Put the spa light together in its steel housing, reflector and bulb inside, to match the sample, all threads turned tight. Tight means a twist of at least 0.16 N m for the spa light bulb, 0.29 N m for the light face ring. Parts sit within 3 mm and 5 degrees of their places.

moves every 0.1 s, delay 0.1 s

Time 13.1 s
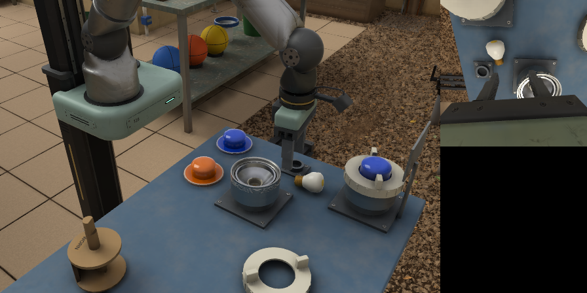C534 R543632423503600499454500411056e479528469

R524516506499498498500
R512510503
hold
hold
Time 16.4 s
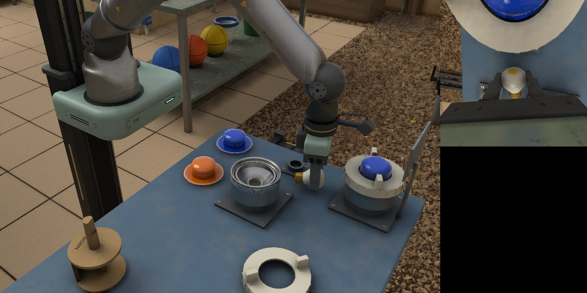C534 R552646426505600499474500403043e486537465

R500498503500451500500
R500499503500448500500
R500499503500447500500
R499500504500447500500
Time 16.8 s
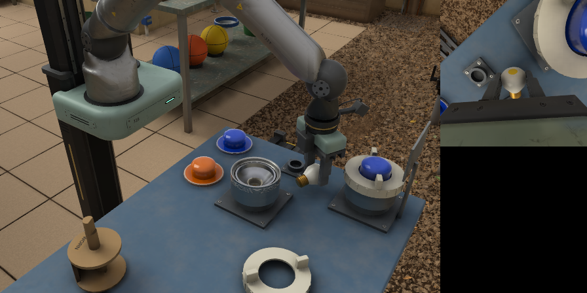C534 R552645427504600503549500413043e481537459

R499500504500448500500
R500500503500448500500
R500500503501447499500
R499501503501448500500
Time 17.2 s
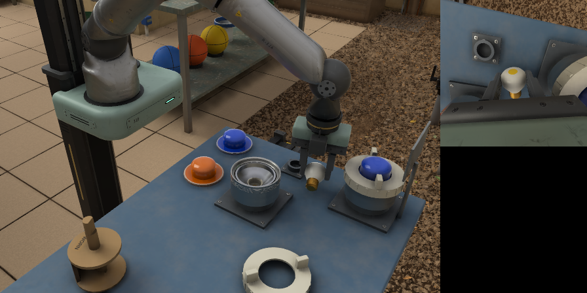C534 R552645429501600505597500475043e478540453

R499502502500454500500
R500506503500462500500
R500510501500474500500
R500513501500485499500
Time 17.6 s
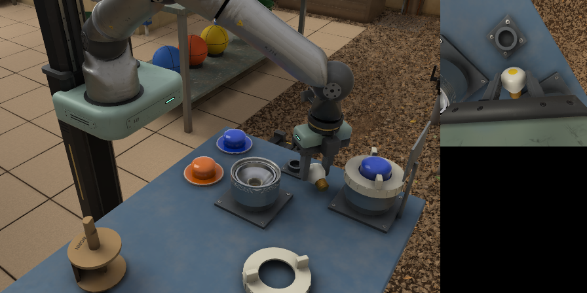C534 R552647430498600505592500539043e476544448

R500509500500493499500
R500503500500498500514
hold
hold
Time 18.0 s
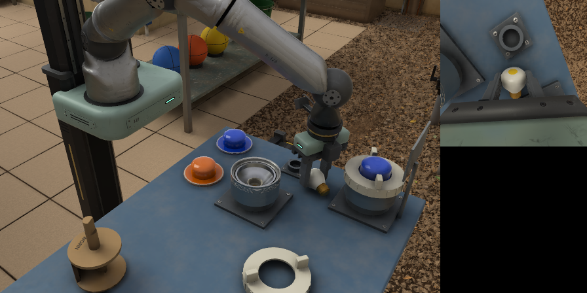C534 R552650430498600505588500548043e477547446

hold
hold
hold
R500501500499500499500
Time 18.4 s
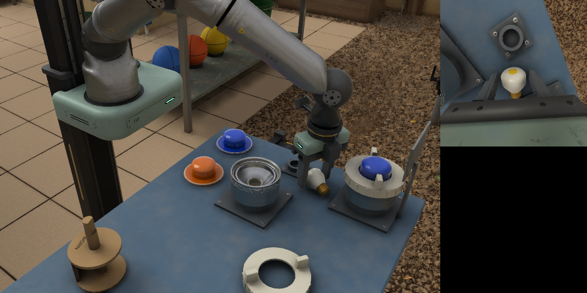C534 R552650430498600505588500548057e477547446

R500501500492500496500
R501500498484500492500
R501499498479500489500
R501500497476500488500
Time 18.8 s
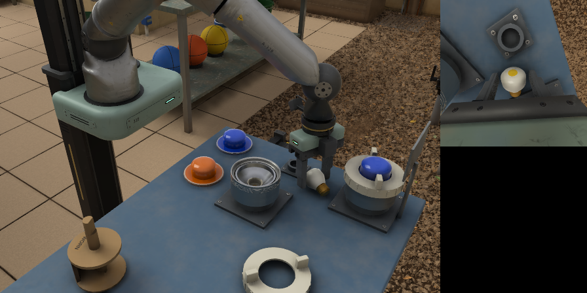C534 R552650429506599488588500548057e476541451

R501499498475500487500e518473552
R501498499479500488500
R501498499483500491500
R501498499485501493500
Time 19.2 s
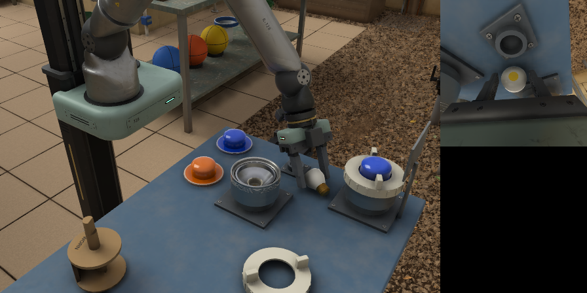C534 R552650428525585454588500548057e486529477

R500499499486501493500
R499499498486500493500
R501499498486500493500
R502499499486500492500
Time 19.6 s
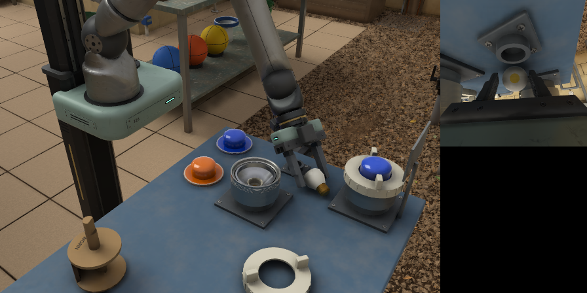C534 R552649428532573440588501548057e491530488

R502499500489500493500
R502499500494500496500
hold
hold
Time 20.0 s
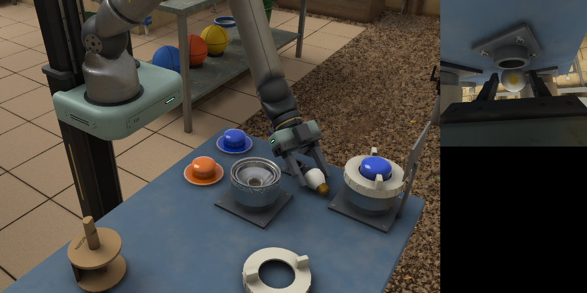C534 R553649428538562431588500548057e493532487

R500500500500500500497
hold
R500500500500500500497
hold
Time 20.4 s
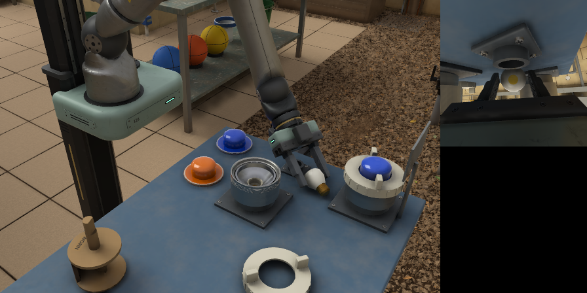C534 R553649428538561431588500548050e493533487

R500500500500500500497
hold
R500500500500500500497
hold
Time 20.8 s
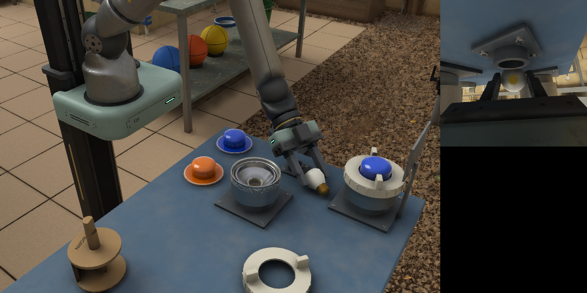C534 R553649428538561431588500548044e493533487

R500500500500500500497
hold
R500500500500500500497
R500498500
R500489500501500500500
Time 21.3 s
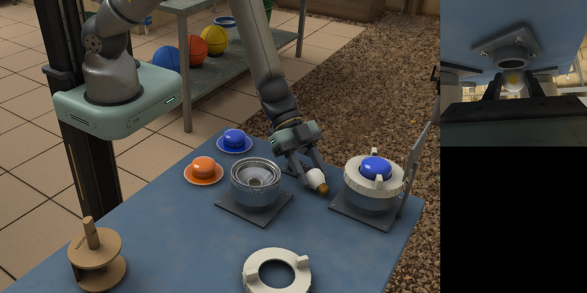C534 R553649428538561431588500548043e493533487

R498479500502500501497
R491473498506498504500
R485470497511497507500
R482471496514496508500e470473509
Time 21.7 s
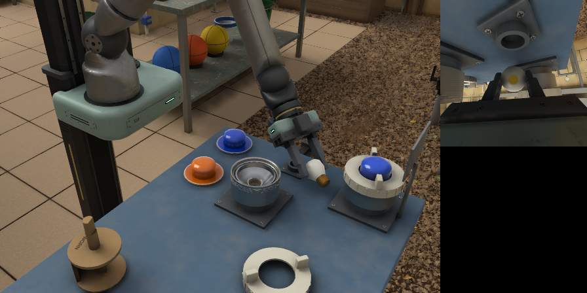C534 R551641428537566434587500549043e487526489

R486480498513495507500e475482501
R489488496510496506500e477489486
R490492497509497507500e474492473
R488492497510497507500
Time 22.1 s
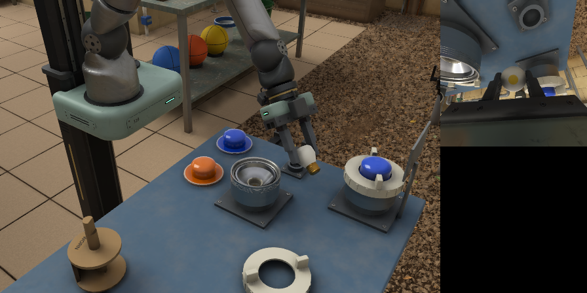C534 R545632426532580450584500554043e475517488

R489491498510496507500
R488492498510496507500
R489492498510496506500
R485490496512495509500
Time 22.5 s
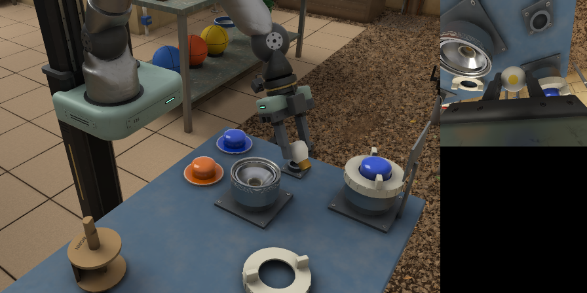C534 R540628425525590464581501558043e463515475

R477485492519493516500
R470481490525490521500
R467481490529488525500
R466485489530488529500
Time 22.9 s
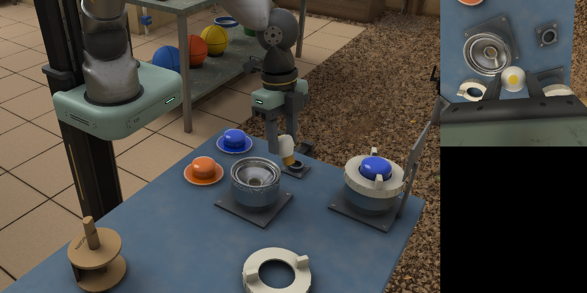C534 R530621422506599491575501567043e454519461

R470495489526490526500
R482509493515493517500
R492513498506497509500
R498508500
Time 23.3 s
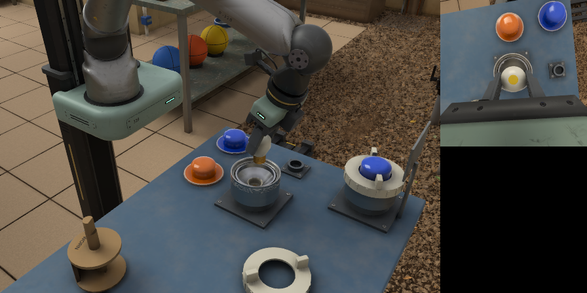C534 R518619417471593525564499577043e461535446

hold
hold
hold
R499511500
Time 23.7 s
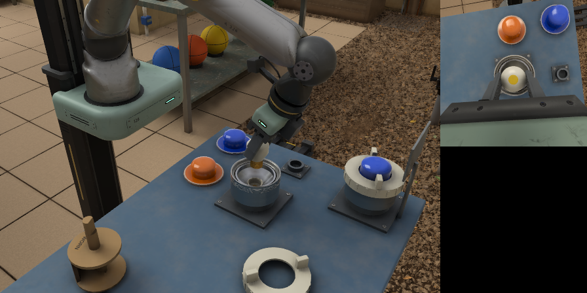C534 R518621417468591526563500577043e463537445

R498520500499500499500
R499523500
R500520500
R501516500
